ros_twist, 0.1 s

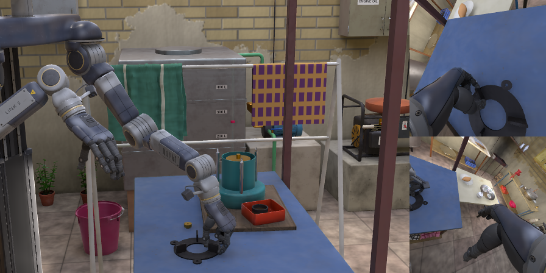R 463 -205 331, 0 0 -100, 100 0 0, 96, tips 15 -12 123, 21 106 124, 4 106 125, -13 107 122, -28 104 102. L 607 110 21, -28 1 -96, -96 1 28, 17, tips 15 -24 125, 15 -69 125, 7 -43 65, -10 -41 58, -22 -41 53. Base. Camera 1268 -1162 735, -46 85 -26, 88 48 -1

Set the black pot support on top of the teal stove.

right_twist: {linear: {x: 0.000, y: 0.000, z: 0.000}, angular: {x: 0.00, y: 0.00, z: 0.00}}
right_gripper: {position: 0.096}
right_thumb: {thumb_x: 0.000, thumb_y: 0.000, thumb_z: 0.000}
right_index: {index_x: 0.000, index_y: 0.000, index_z: 0.000}
right_middle: {middle_x: 0.000, middle_y: 0.000, middle_z: 0.000}
right_ring: {ring_x: 0.000, ring_y: 0.000, ring_z: 0.000}
right_little: {little_x: 0.000, little_y: 0.000, little_z: 0.000}
left_twist: {linear: {x: -0.001, y: 0.001, z: 0.052}, angular: {x: 0.00, y: 0.00, z: 0.00}}
left_gripper: {position: 0.002}
left_thumb: {thumb_x: 0.000, thumb_y: 0.000, thumb_z: 0.000}
left_index: {index_x: 0.000, index_y: 0.000, index_z: 0.000}
left_middle: {middle_x: 0.000, middle_y: 0.000, middle_z: 0.000}
left_ring: {ring_x: 0.000, ring_y: -0.008, ring_z: -0.010}
left_little: {little_x: 0.000, little_y: 0.000, little_z: 0.000}
cmd_vel: {linear: {x: 0.000, y: 0.000}, angular: {z: 0.00}}
